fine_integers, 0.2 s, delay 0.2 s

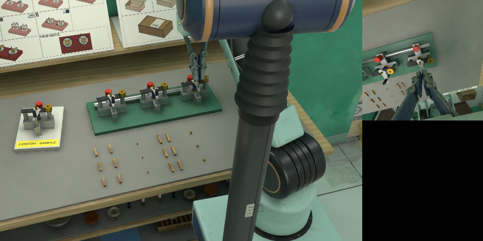R 545 28 129, -25 -2 -97, 7 -100 0, 5. Camera -565 379 979, 72 -20 -66, -24 -97 2
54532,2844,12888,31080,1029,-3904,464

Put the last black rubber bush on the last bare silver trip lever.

54449,2862,11055,31081,1029,-3909,231
